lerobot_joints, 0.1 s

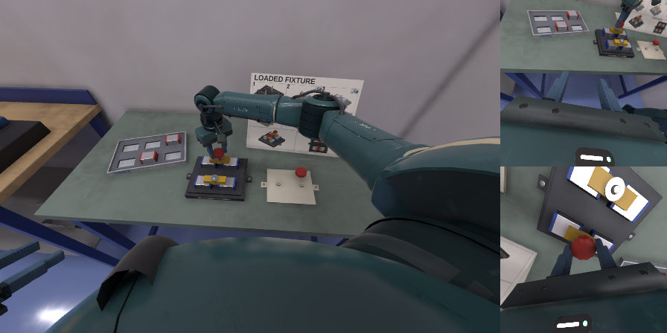R joints 73 21 -81 63 -106 85 -150, 571 -136 96, 1 0 -100, -21 98 0, 42. L joints -37 49 31 136 -96 53 -30, 359 278 201, 61 -56 -56, -67 -74 0, 54. Torso joints 486. Base. Head -26 50. Camera 99 -34 570, 58 -28 -76, -44 -90 0
{"right_j1.pos": 72.6, "right_j2.pos": 20.9, "right_j3.pos": -81.1, "right_j4.pos": 63.4, "right_j5.pos": -105.8, "right_j6.pos": 84.6, "right_j7.pos": -149.9, "right_grip.pos": 39, "left_j1.pos": -36.8, "left_j2.pos": 49.2, "left_j3.pos": 31.5, "left_j4.pos": 135.8, "left_j5.pos": -96.1, "left_j6.pos": 53.0, "left_j7.pos": -29.7, "left_grip.pos": 49, "t1.pos": 486.1, "forward.pos": 0.0, "left.pos": 0.0, "turn_left.pos": 0.0, "pan.pos": -26.2, "tilt.pos": 49.8}

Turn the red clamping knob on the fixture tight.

{"right_j1.pos": 71.8, "right_j2.pos": 20.5, "right_j3.pos": -79.4, "right_j4.pos": 63.0, "right_j5.pos": -106.8, "right_j6.pos": 85.6, "right_j7.pos": -122.5, "right_grip.pos": 28, "left_j1.pos": -36.8, "left_j2.pos": 49.1, "left_j3.pos": 31.5, "left_j4.pos": 135.8, "left_j5.pos": -96.0, "left_j6.pos": 53.0, "left_j7.pos": -29.8, "left_grip.pos": 49, "t1.pos": 486.1, "forward.pos": 0.0, "left.pos": 0.2, "turn_left.pos": 0.0, "pan.pos": -26.1, "tilt.pos": 49.8}
